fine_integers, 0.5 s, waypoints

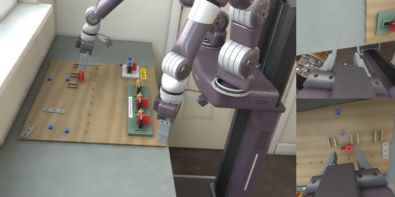R 599 -164 88, 19 1 -98, 5 -100 0, 59. L 292 367 146, 0 0 -100, -34 -94 0, 55. Base. Camera 448 1184 759, -9 -85 -52, -99 5 11
59850,-16375,8850,-31199,-814,-2978,5883,29189,36730,14625,30935,-5450,80,5489,0,0,0

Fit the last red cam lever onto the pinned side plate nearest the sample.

60461,-16436,3976,-31201,-818,-3221,5883,29232,36583,14627,30915,-5439,81,5489,-2,-7,1
